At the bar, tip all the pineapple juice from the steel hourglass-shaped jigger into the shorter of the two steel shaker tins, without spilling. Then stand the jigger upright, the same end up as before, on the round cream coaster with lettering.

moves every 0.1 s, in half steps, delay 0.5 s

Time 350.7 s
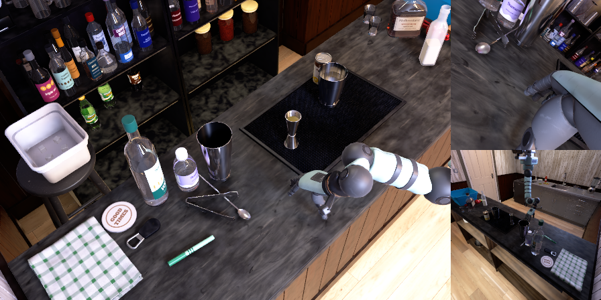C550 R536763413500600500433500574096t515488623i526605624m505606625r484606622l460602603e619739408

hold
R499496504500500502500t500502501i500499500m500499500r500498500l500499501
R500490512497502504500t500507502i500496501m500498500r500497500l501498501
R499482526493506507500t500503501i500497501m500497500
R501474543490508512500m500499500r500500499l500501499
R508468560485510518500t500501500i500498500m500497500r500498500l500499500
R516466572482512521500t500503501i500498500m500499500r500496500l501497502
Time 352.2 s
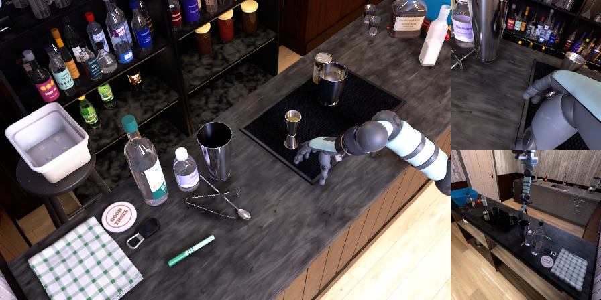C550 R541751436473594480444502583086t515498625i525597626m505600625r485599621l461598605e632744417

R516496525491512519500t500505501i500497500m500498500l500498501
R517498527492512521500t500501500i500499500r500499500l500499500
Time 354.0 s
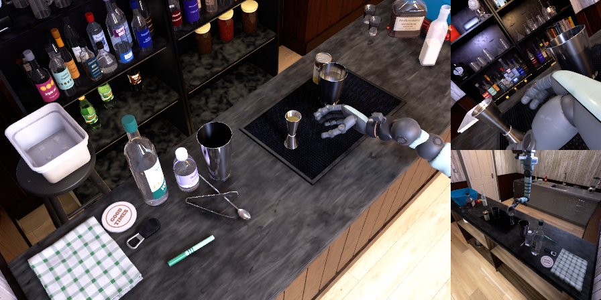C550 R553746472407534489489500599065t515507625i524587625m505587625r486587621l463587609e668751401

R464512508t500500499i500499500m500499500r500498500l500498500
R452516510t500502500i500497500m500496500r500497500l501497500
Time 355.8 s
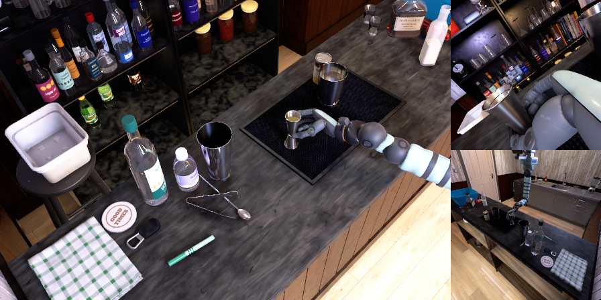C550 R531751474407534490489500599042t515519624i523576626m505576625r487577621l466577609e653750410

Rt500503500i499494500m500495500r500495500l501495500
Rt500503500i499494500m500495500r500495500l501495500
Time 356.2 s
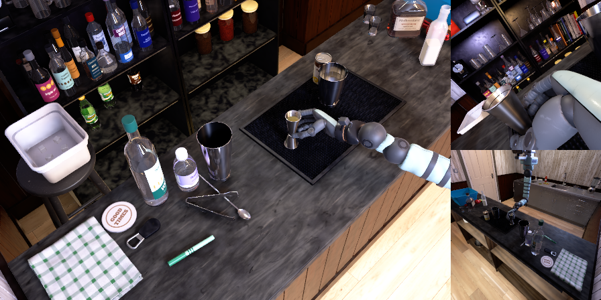C550 R532751474407534490489500599038t515521624i523573626m505573625r487574621l466573609e653750410

Rt500499500i500499500m500495500r500495500l501495500
Rm500495500r500495500l501496500
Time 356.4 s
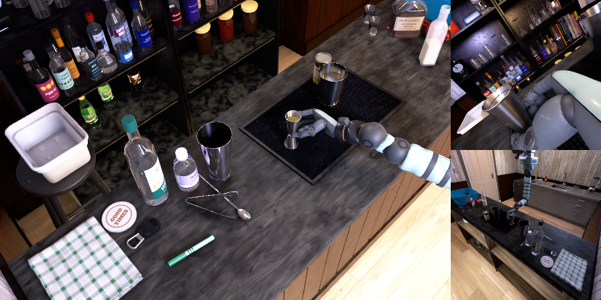C550 R532751474407534490489500599031t515523624i522568626m505569625r487570621l467570609e653750410

Ri500500499m500494500r500495500l501495500
Rt500508498i499494498m500500499r501494500l501496500
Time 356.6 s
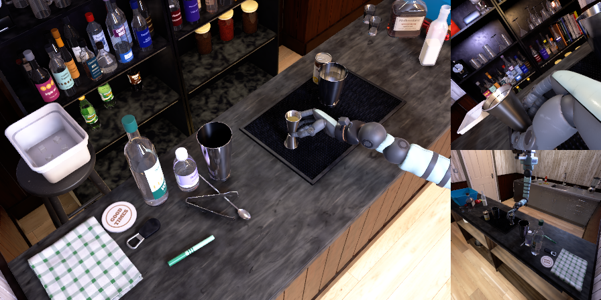C550 R532751474407534490489500599026t515525624i522566626m505566625r487567621l468566609e653750410

Rt501515497i499491498m500500499
Rt501519496i499490498m500498498
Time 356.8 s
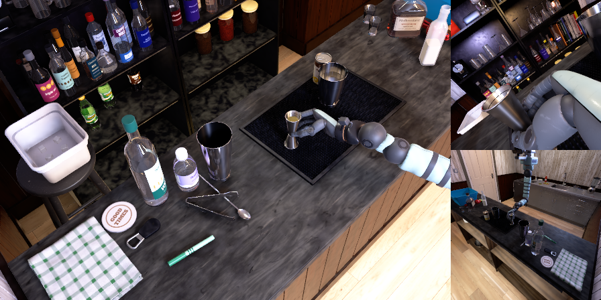C550 R532751474407534490489500599025t515524625i522565626m505563626r488564621l469563609e653750410

Rt502517496m500496498
R500494500i499489497r500498499l500499500
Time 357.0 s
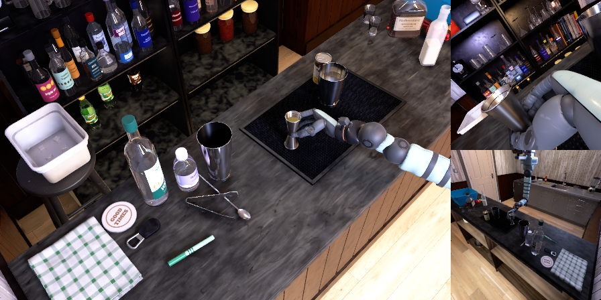C550 R532751474407534490489500599026t515523624i522565626m505561626r488561621l469561609e653750410

R504486503t502516496
R513474508500502500500
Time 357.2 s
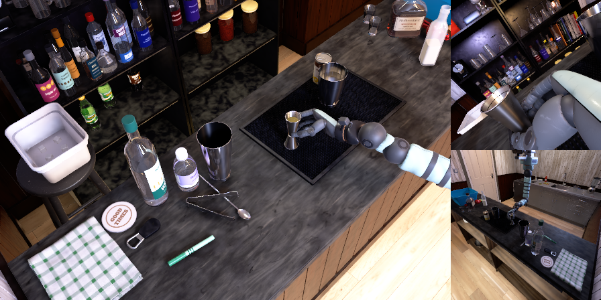C550 R532751474407534490489500599023t515525624i522563625m505562625r488557622l470558609e653750410

R524468514500506500500t502517495
R541466521500512500500t502518495i499488496
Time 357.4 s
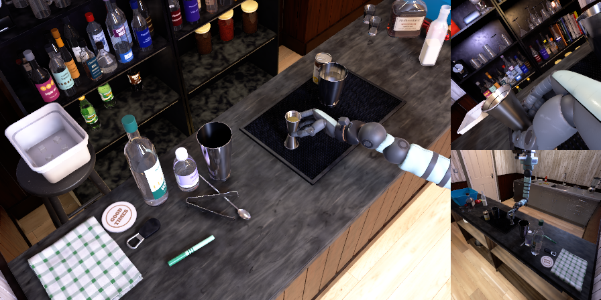C550 R532751474407534490489500599022t515526624i522564626m505562625r488557622l470558609e653750410

R554468528500516500500m500495498
R563472533500518500500
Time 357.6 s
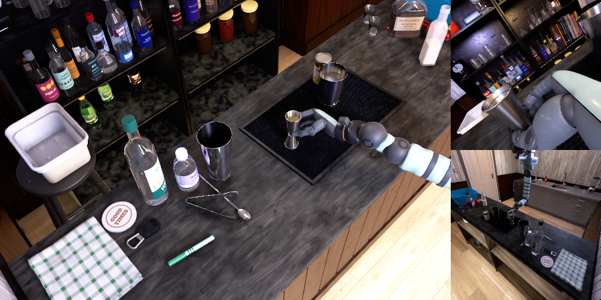C550 R532749474407534490489500599022t515526624i522564626m505562625r488557621l470557609e653750410

R565476536500520500500
R567480534500520502500
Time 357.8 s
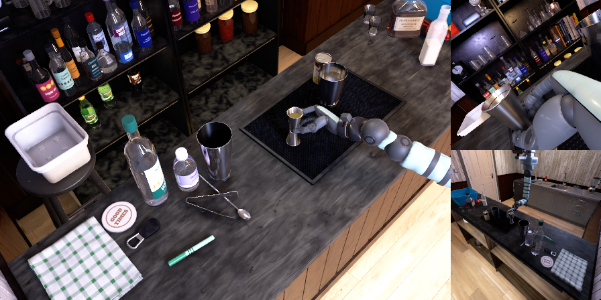C550 R534747475407535491491500600022t515526624i522564626m505562625r488557621l470557609e654750410

R567484534500520500500
R567486536500520500500
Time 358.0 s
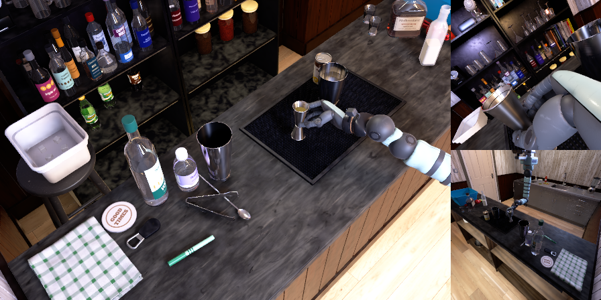C550 R540742479406535498498500600022t514526624i522563626m505562625r488557621l470557609e656751409

R564486538502518500500
R566488540500518500500
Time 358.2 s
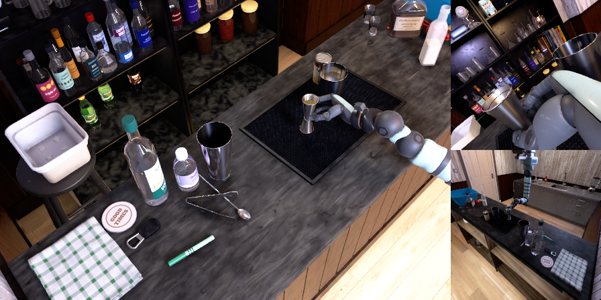C550 R546740482406535503503500600022t514526624i522563626m505562625r488557621l470557609e658751408

R564488540500520500500
R561488543500520500500
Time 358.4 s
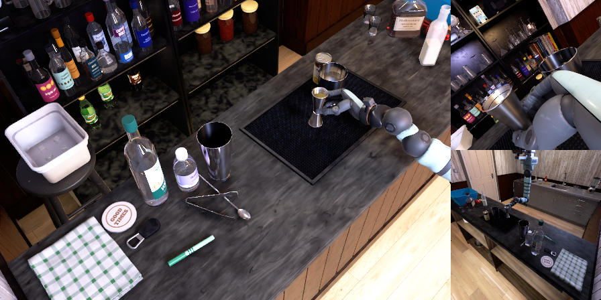C550 R556738487407534512513500599022t514526624i522563626m505562625r488557621l470557609e661751406

R559488547500520500500
R556486552500520500500
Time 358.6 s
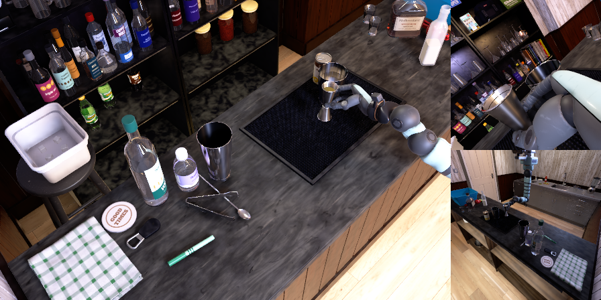C550 R561737490408534517518500598022t514526624i522563626m505562625r488557621l470557609e662751406

R547486555500520498500
R535486557503522494500
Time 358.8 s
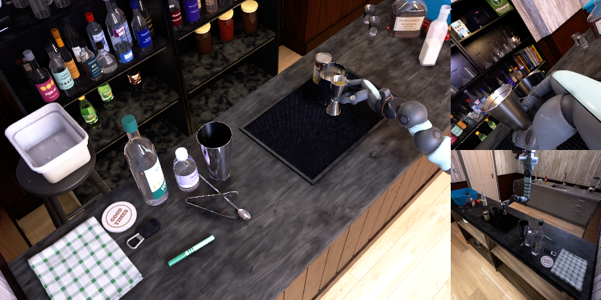C550 R571735496410534525527500596022t514526624i522563626m505562625r488557621l470557609e665751404

R520486556504522491500
R507488552504518489500
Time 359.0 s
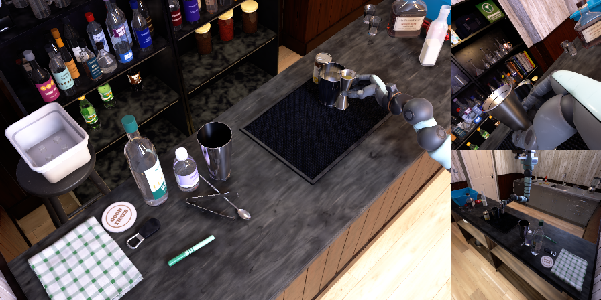C550 R576734500411534530532500595022t514526624i522563626m505562625r488557621l470557609e665751404

R498490544504514487500
R494494532502510486500
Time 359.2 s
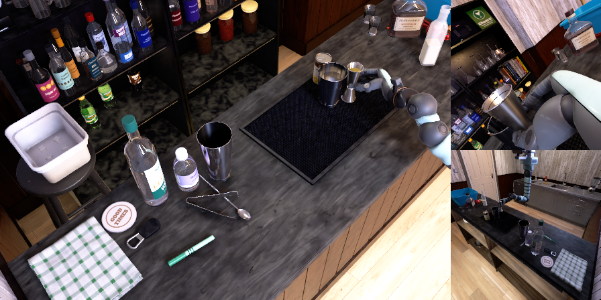C550 R583732508415535539541500591022t514526624i522563626m505562625r488557621l470557609e663751406

R495496519502506490500
R496498509
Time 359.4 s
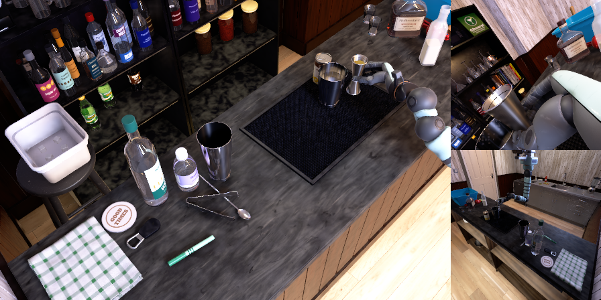C550 R586731515419537546549497587022t514526624i522563626m505562625r488557621l470557609e658751410

hold
hold
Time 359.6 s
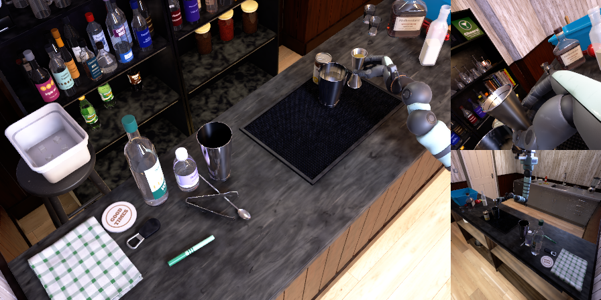C550 R586730519423539550552494585022t514526624i522563626m505562625r488557621l470557609e656750412

hold
hold
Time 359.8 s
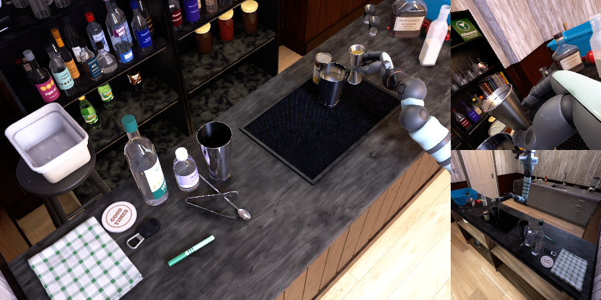C550 R586729522427543553555490583022t514526624i522563626m505562625r488557621l470557609e650749417

hold
hold
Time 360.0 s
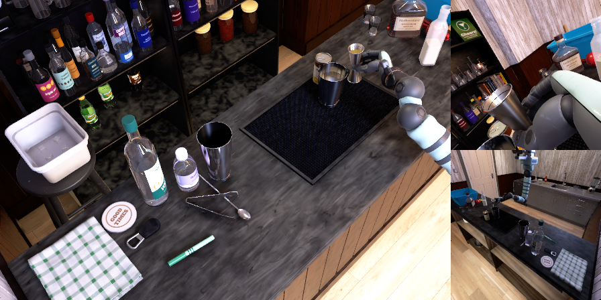C550 R585729523427543553555490583022t514526624i522563626m505562625r488557621l470557609e650749417

hold
R498498500501500492500
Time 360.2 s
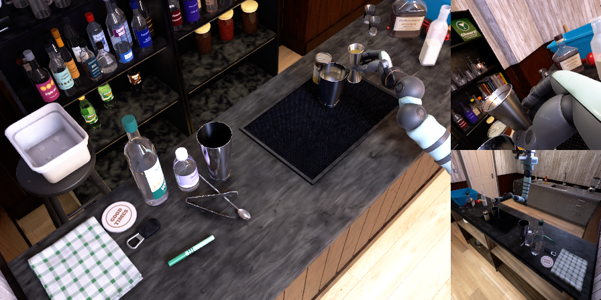C550 R585729523427543553555490583022t514526624i522563626m505562625r488557621l470557609e650749417

R494494499505500485500
R490490500506500477500
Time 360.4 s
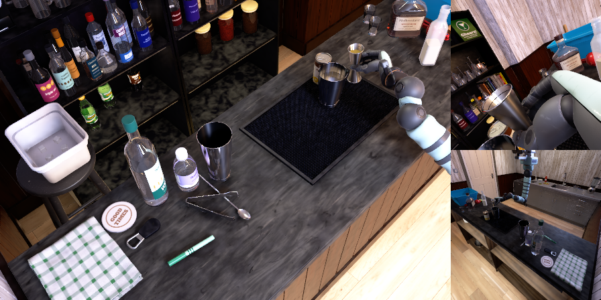C550 R585729523427543553555490583022t514526624i522563626m505562625r488557621l470557609e650749417

R490492500508500469500
R488490500508500465500
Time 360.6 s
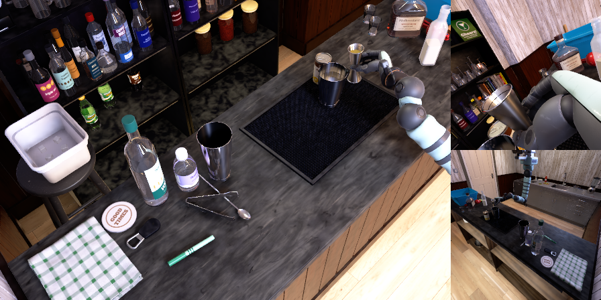C550 R585729523427543553555490583022t514526624i522563626m505562625r488557621l470557609e650749417

R490490500506500465500
R489490502506500465500
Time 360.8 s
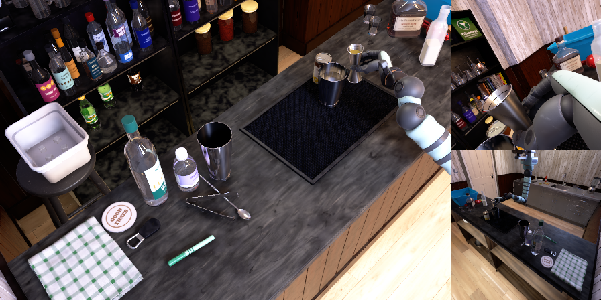C550 R585729523430546554554486583022t514526624i522563626m505562625r488557621l470557609e648749418

R492494501509500463500
R496494499509502463500
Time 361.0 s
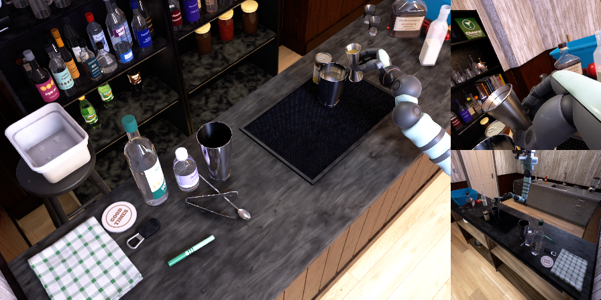C550 R584728523434551555553480583022t514526624i522563626m505562625r488557621l470557609e647748419

R498496500508500465500
R498496502508500465500
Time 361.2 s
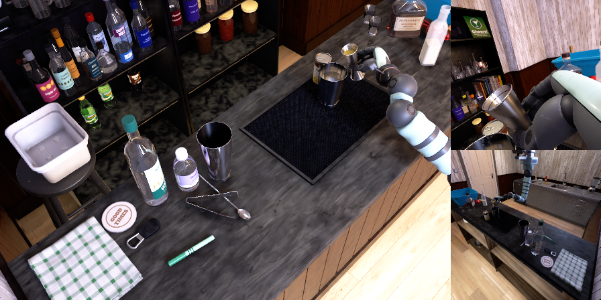C550 R583727523443560557548468582022t514526624i522563626m505562625r488556621l470557609e641746421

R500498500506500465500
R498498500508500465500
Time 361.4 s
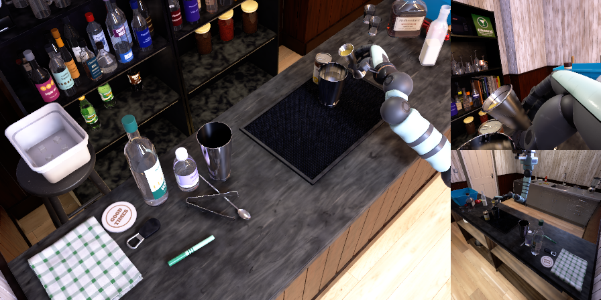C550 R583727523452565559543459580022t514526624i522563626m505562625r488556621l470557609e637745422

R500500500508500465500
R498502500508500465500
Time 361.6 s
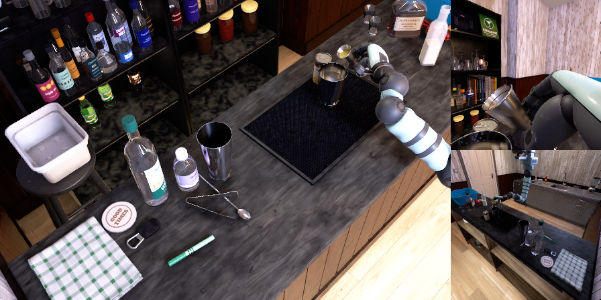C550 R583726523459569560539453579022t514526624i522563626m505562625r488556621l470557609e636744423

R496500499508500465500
R496502499506500465500
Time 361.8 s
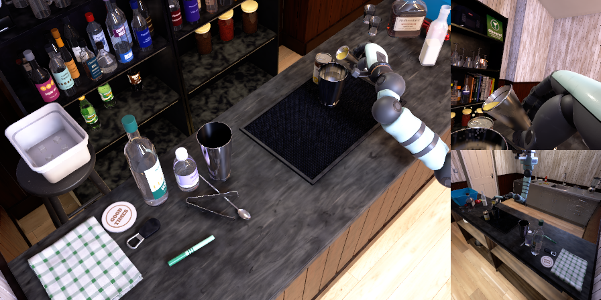C550 R583726523471572563530444578022t514526624i522563626m505562625r488556621l470557609e633743423

R494500499508500465500
R490496498508500465500
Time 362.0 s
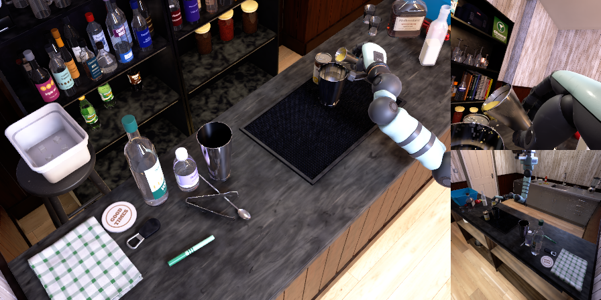C550 R583727523479573565524440576022t514526624i522563626m505562625r488556621l470557609e632743423

R491494496508500465500
R490492498508500467500
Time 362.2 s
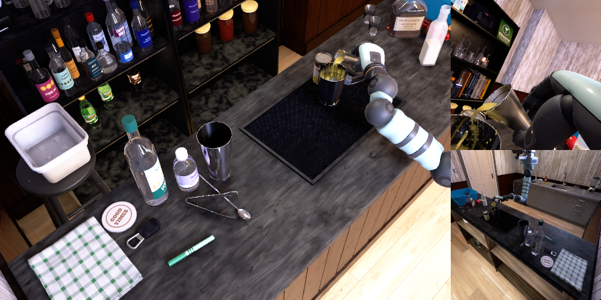C550 R584727523492573567513434574022t514526624i522563626m505562625r488556621l470557609e630742423

R488492498506500465500
R484486497508500465500
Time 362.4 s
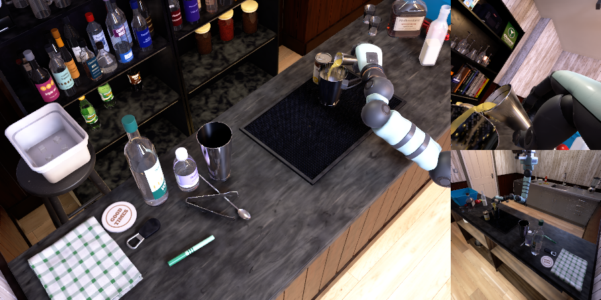C550 R583727523499573569506431572022t514526624i522563626m505562625r488556621l470557609e629742423

R484486497508500465500
R487488496506500465500
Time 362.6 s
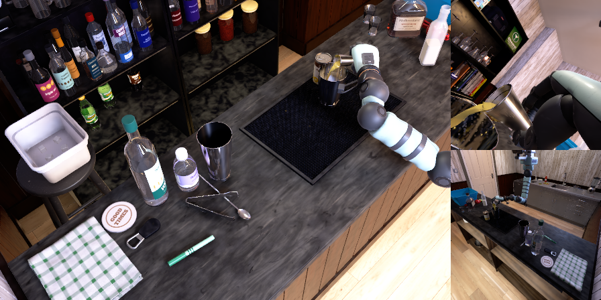C550 R583726523509570571496429570022t514526624i522563626m505562625r488556621l470557609e628741422

R485488495508500467500
R486492498506498475500
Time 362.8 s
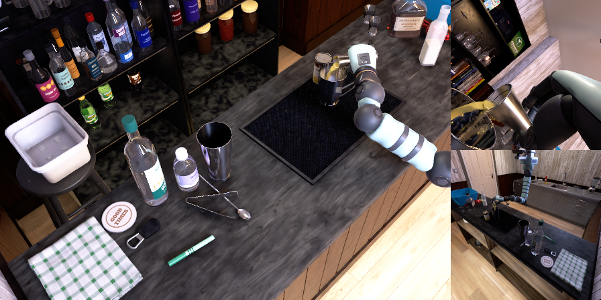C550 R582725523521565573484428568022t514526624i522563626m505562625r488556621l470557609e626740422

R492494499503498482500
R496496499
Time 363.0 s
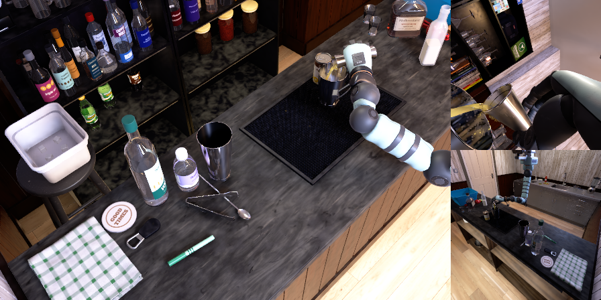C550 R581723523527560575477428566022t514526624i522563626m505562625r488556621l470557609e625740422

R498500500500500498500
R500500500
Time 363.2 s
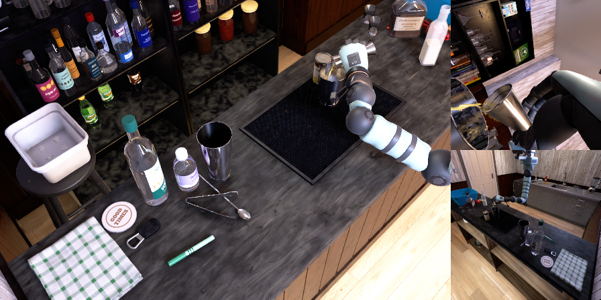C550 R579721522537552577465431563022t514526624i522563626m505562625r488556621l470557609e623739422

hold
hold
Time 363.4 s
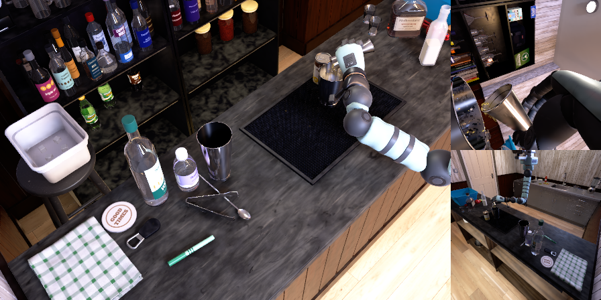C550 R578721522540548578459433562022t514526624i522563626m505562625r488556621l470557609e622738422

hold
hold
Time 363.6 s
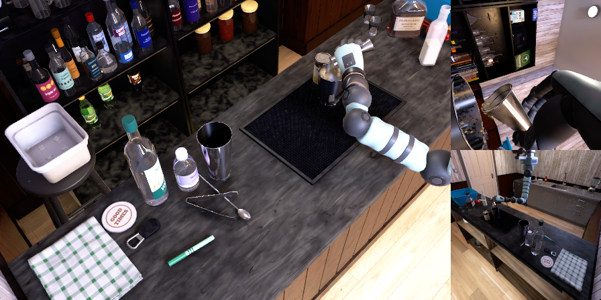C550 R578720522540548578459433562022t514526624i522563626m505562625r488556621l470557609e622738422

hold
R502502500499500506500
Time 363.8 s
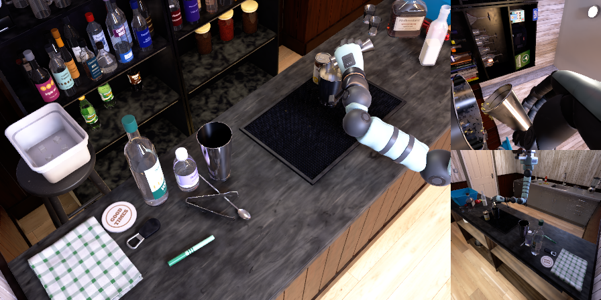C550 R578720522541548578459433562022t514526624i522563626m505562625r488556621l470557609e622738422

R506504501498500512500
R510506502497500520500
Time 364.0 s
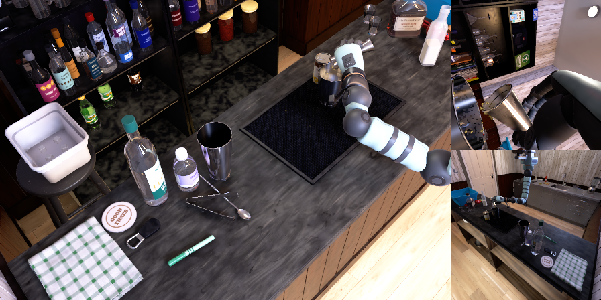C550 R578720522540548578459433562022t514526624i522563626m505562625r488556621l470557609e622738422

R514508502493500527500
R516512503492500533500
